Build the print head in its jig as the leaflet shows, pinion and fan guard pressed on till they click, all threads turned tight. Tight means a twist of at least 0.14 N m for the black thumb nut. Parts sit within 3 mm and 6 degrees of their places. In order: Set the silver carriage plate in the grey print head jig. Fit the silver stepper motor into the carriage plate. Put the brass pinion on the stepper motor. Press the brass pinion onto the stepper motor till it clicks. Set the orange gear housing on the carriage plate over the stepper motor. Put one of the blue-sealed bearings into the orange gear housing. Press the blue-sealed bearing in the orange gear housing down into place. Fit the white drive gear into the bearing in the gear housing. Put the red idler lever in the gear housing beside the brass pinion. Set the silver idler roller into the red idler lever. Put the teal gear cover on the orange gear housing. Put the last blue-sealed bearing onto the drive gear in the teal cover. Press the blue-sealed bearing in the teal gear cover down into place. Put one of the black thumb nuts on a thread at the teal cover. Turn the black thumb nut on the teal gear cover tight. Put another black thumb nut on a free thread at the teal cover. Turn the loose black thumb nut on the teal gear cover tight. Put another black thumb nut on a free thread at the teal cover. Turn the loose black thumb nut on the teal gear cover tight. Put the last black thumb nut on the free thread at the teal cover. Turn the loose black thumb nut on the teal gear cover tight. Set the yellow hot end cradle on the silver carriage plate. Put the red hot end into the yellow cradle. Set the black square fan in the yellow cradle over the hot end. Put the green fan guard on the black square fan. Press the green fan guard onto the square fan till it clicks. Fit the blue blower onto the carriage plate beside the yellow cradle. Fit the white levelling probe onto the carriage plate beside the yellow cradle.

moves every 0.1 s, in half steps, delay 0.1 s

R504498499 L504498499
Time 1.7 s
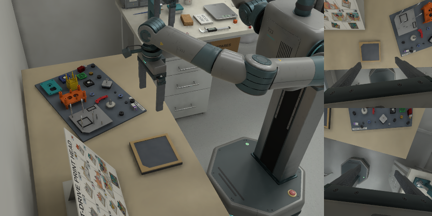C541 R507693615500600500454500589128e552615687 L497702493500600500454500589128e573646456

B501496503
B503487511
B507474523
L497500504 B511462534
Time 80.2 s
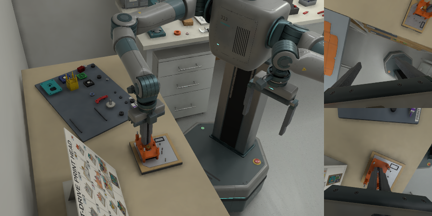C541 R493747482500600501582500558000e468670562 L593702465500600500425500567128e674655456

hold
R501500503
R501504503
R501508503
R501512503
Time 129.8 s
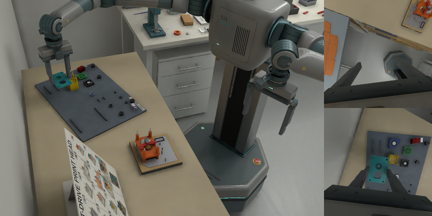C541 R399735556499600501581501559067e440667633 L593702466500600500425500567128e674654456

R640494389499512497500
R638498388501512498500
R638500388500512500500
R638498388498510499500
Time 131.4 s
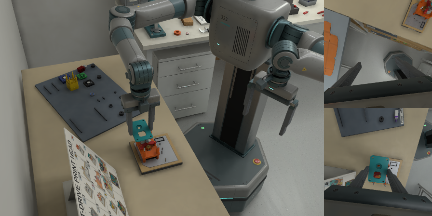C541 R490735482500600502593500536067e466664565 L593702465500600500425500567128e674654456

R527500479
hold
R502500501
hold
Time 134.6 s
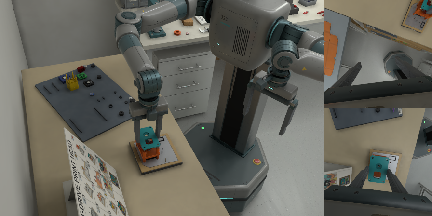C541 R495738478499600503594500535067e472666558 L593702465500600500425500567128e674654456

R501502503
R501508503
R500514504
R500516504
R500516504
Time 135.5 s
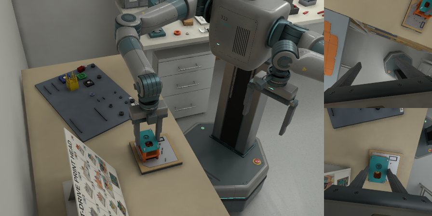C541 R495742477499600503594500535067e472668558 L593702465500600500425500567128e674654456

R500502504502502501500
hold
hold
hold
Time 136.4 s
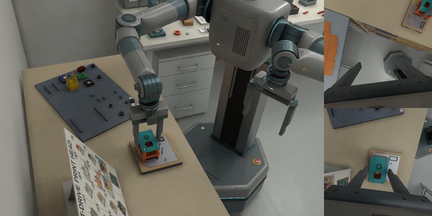C541 R495743478499600503594500534074e473668557 L593702465500600500425500567128e674654456

R501480503e506488494
R500466504e504478498
R500454504
R488456519
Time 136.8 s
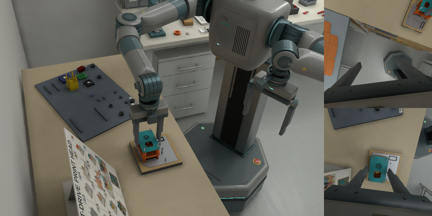C541 R495740478499600504594500534074e473666557 L593702465500600500425500567128e674654456

R473470540
R447484571498500499500
R422494602
R403496626
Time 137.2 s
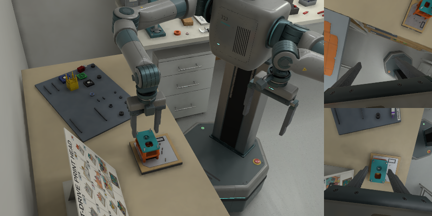C541 R491735483498600503594500534074e468663563 L593702465500600500425500567128e674654456

R395498639
R395498642
R394500644501500498500
R394500644e439500651
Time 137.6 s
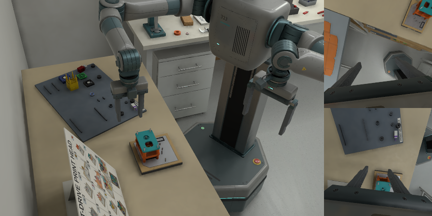C541 R474735504499600502594500534074e452662585 L592702466500600500425500567128e674654456

R393500643498500499500
R393504643
R394514641
R394532641
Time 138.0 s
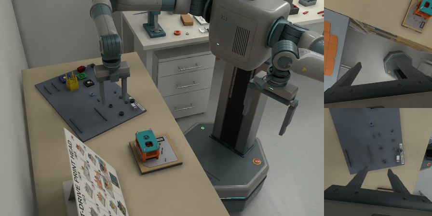C541 R456735528499600501594500534074e443663612 L593702465500600500425500567128e675654456

R394554641501498498500e488528636
R401566634
R411566621500500500500
R432552594
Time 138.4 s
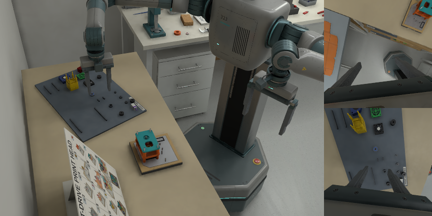C541 R438743552500600501594500535074e440667636 L593702466500600500425500567128e675654456

R454534563
R476516532
R492504514
R500500504
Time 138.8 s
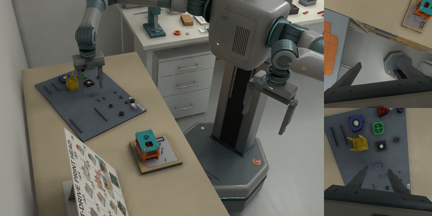C541 R428750564500600500594500535074e441671648 L592702466500600500425500567128e674654456

hold
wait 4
R503498499
hold
hold
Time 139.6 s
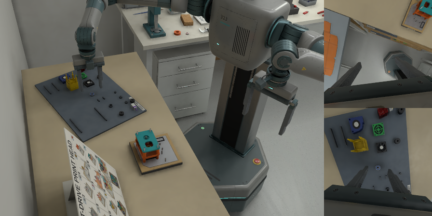C541 R428750565500600501594500535074e441671648 L592702466500600500425500567128e674654456

hold
R502500501500500500460
R502504501
R502512501
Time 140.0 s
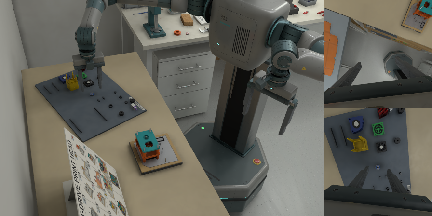C541 R428750564500600501594500535053e441671648 L592702466500600500425500567128e674654456

R502520501
R502528501
R502532501
R502530501
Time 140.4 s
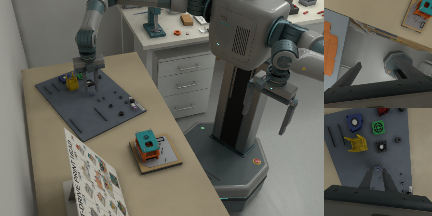C541 R428754564500600501594500535034e440672647 L592702466500600500425500567128e674654456

R501524503
R501514503
R500508500
hold
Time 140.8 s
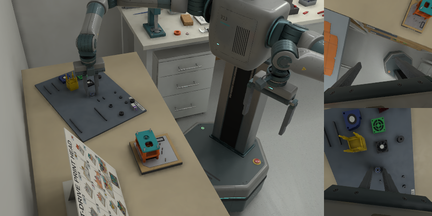C541 R428758565500600501594500535034e440674647 L592702466500600500425500567128e674654456

hold
hold
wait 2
R501498503500500500466
hold
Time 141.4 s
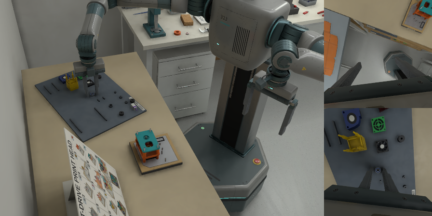C541 R428759564500600501594500535034e440675647 L592702466500600500425500567128e674654456

hold
R502498501
R505492496
R512480489
R531454465
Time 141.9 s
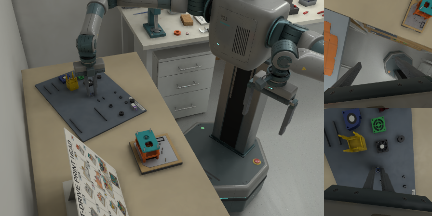C541 R428759564500600501594500535020e440675647 L592702466500600500425500567128e674654456

R556422433e496466441
R582398402e496454408
R601388379e500444382
R610402368
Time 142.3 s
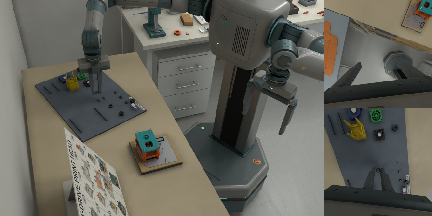C541 R438746553500600501594500535020e440670639 L592702466500600500425500567128e674654456

R612426365
R612456365
R612478365
R610492364e543490348
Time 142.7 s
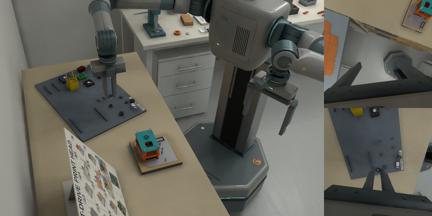C541 R457734529500600501594500535020e442663616 L593702465500600500425500567128e674654456

R612498365
R611498366
R611498366
R604498374
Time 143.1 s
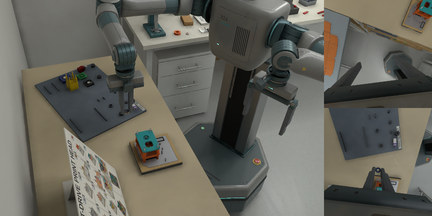C541 R475734506500600502594499535020e450662590 L593702465500600500425500567128e674654456

R594500386
R574502412
R548504442
R525506471
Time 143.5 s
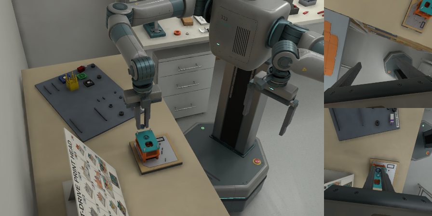C541 R491734487500600502594500535020e463662569 L593702465500600500425500567128e674654456

hold
R503502499500502500500
hold
hold
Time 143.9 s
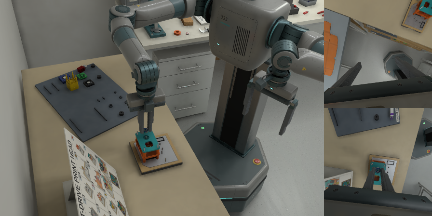C541 R493735485500600501594500534020e466663565 L593702466500600500425500567128e674654456

hold
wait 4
R500498504
R497498505
hold
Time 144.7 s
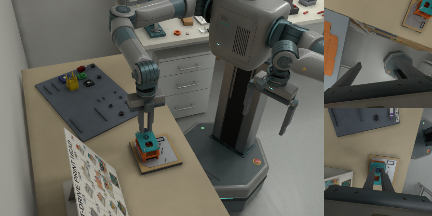C541 R493735485500600502594500534020e466663565 L593702465500600500425500567128e674654456

hold
R501498503
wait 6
R501500498
R503504495
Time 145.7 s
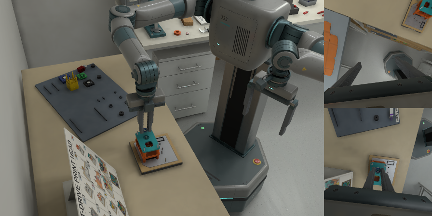C541 R493735485500600502594500534020e466663565 L593702465500600500425500567128e674654456

R506510487
R508514484
R506516487
R504514493
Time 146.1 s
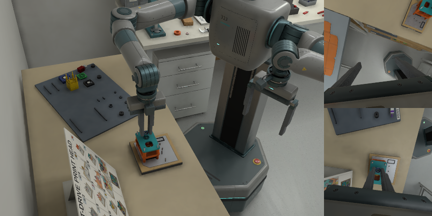C541 R493737482500600502594500534020e468664563 L593702465500600500425500567128e674654456

R502512501
R501508503
hold
R499502502
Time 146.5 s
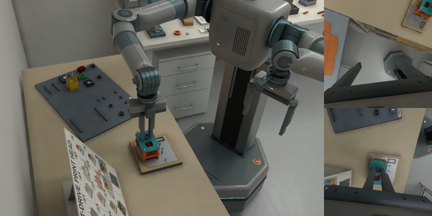C541 R494739482500600501594500534020e468666562 L593702465500600500425500567128e674654456

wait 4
R500500504
R500504504
R501506503
R501510503
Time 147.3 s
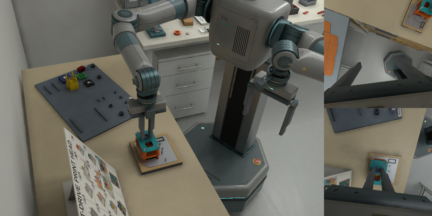C541 R494740481500600501594500534020e468666562 L593702465500600500425500567128e674654456

R501514503
R500518504
R500518504
R500518504
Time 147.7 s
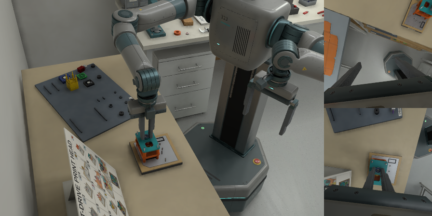C541 R494740481500600501594500534020e468666562 L593702466500600500425500567128e674654456

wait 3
R500514504
R500508504
R500504504
R500500504
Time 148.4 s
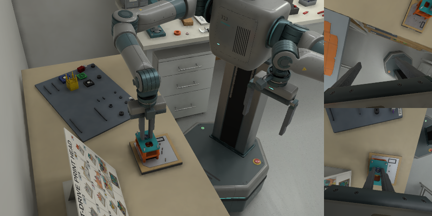C541 R494741481500600501594500534020e468667562 L593702465500600500425500567128e674654456

hold
hold
R500500504500500500510
R500500504500500500508
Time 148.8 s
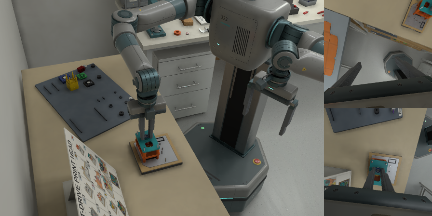C541 R494741481500600501594500534020e468667562 L593702465500600500425500567128e674654456

hold
R501498503
hold
R501494503
R500490504
R498486503
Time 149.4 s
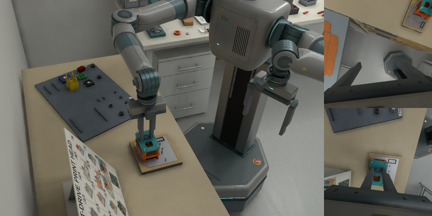C541 R494741482500600501594500534028e468667562 L593702465500600500425500567128e674654456

R498488503
R501492503
hold
hold
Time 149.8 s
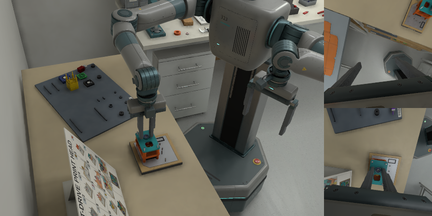C541 R494739482500600501594500534028e468666562 L593702465500600500425500567128e674654456

hold
R501498503500500500484
hold
hold
hold
